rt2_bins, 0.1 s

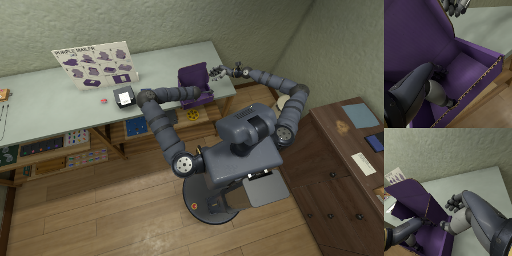R 628 -110 933, -5 87 -49, 100 6 0, 37, tips 15 21 124, 21 73 126, 4 73 125, -13 73 121, -28 75 109. L 572 26 817, 0 0 -100, -99 16 0, 83, tips 15 0 126, 21 -99 126, 4 -97 125, -13 -100 122, -28 -99 105. Base. Camera -113 254 1810, 42 -14 -90, -27 -96 2

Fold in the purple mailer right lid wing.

0 123 121 129 118 125 136 158 128 128 128 128 128 128 128 128 128 128 128 128 128 128 128 132 127 130 129 129 129 0 128 130 128 128 126 128 128 126 128 128 126 128 128 127 127 128 128 128
